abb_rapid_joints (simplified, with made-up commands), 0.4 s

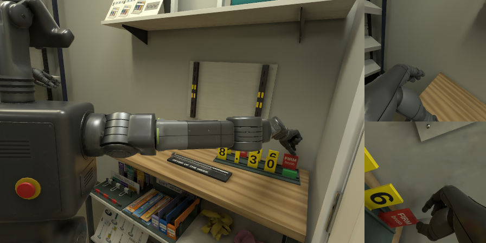R joints 50 94 -60 52 54 -27 17, 310 -935 963, -12 -61 -78, 80 -53 29, 12, tips 15 27 124, 16 65 126, 6 43 74, -10 40 66, -22 39 60. L joints 69 26 -4 92 55 -94 59, 594 207 1190, 20 -80 -57, -97 -25 1, 96, tips 15 12 123, 21 -106 124, 4 -106 125, -13 -107 122, -28 -104 102. Torso joints 252. Base. Camera -453 -324 1308, 96 -11 -27, -10 -99 5
T_ROB_R: MoveAbsJ [50.0,94.3,-60.3,51.9,53.9,-26.8,16.6], v10, fine, tool0;
T_ROB_R: g_MoveTo 11.8;
T_ROB_R: Set_thumb [14.9,27.4,124.3];
T_ROB_R: Set_index [15.5,65.0,125.5];
T_ROB_R: Set_middle [6.1,43.4,74.3];
T_ROB_R: Set_ring [-10.0,40.0,66.1];
T_ROB_R: Set_little [-21.6,39.1,59.6];
T_ROB_L: MoveAbsJ [69.2,25.6,-4.0,92.4,55.5,-93.6,58.6], v10, fine, tool0;
T_ROB_L: g_MoveTo 96.0;
T_ROB_L: Set_thumb [15.0,12.0,123.1];
T_ROB_L: Set_index [21.1,-105.6,124.2];
T_ROB_L: Set_middle [4.0,-106.2,125.3];
T_ROB_L: Set_ring [-12.6,-106.9,121.5];
T_ROB_L: Set_little [-28.1,-104.4,102.2];
Set_torso [252.0];
Set_base [0.0,0.0,0.0];

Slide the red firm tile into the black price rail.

T_ROB_R: MoveAbsJ [50.1,91.3,-59.3,47.8,58.3,-28.2,9.1], v50, fine, tool0;
T_ROB_R: g_MoveTo 3.4;
T_ROB_R: Set_thumb [14.9,32.4,124.3];
T_ROB_R: Set_index [15.5,58.5,125.6];
T_ROB_R: Set_middle [6.1,43.2,74.2];
T_ROB_R: Set_ring [-10.1,39.8,66.5];
T_ROB_R: Set_little [-21.4,38.9,60.0];
